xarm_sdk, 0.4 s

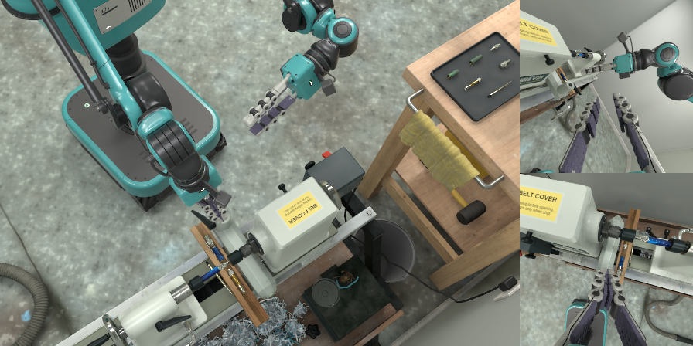R 748 -241 155, 32 10 -94, -12 -98 -15, 0. L 679 -69 248, 0 -97 -26, -31 -24 92, 27. Camera 1027 -471 1198, -25 32 -91, 70 71 5
right.set_servo_cartesian([747.5, -241.2, 155.3, -171.0, -17.7, -9.4])
right.set_gripper_position(0)
left.set_servo_cartesian([678.9, -69.4, 248.2, 105.6, -17.6, -4.9])
left.set_gripper_position(199)

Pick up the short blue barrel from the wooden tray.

right.set_servo_cartesian([764.3, -257.3, 114.8, -175.4, -16.0, -9.4])
right.set_gripper_position(117)
left.set_servo_cartesian([679.1, -69.5, 248.0, 105.6, -17.6, -4.9])
